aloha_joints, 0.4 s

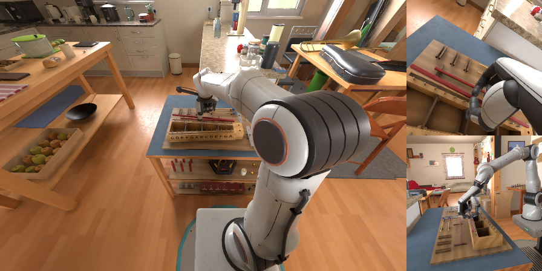R joints -18 8 104 -27 47 25, 627 173 829, -11 10 -99, 98 -16 -13, 0, tips 25 54 154, 26 78 156, 9 63 93, -14 60 83, -31 59 75. Torso joints 284. Base. Head 0 48. Camera 20 157 1349, 67 0 -74, 0 -100 0
[-0.308, 0.142, 1.809, -0.472, 0.826, 0.444, 0.00, 0.025, 0.054, 0.154, 0.026, 0.078, 0.156, 0.009, 0.063, 0.093, -0.014, 0.060, 0.083, -0.031, 0.059, 0.075, 0.284, 0.000, 0.000, 0.000, 0.001, 0.836]

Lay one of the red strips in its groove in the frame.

[-0.328, 0.127, 1.846, -0.539, 0.779, 0.512, 0.00, 0.025, 0.057, 0.152, 0.027, 0.075, 0.155, 0.009, 0.062, 0.093, -0.015, 0.060, 0.082, -0.030, 0.058, 0.075, 0.284, 0.000, 0.000, 0.000, 0.003, 0.837]
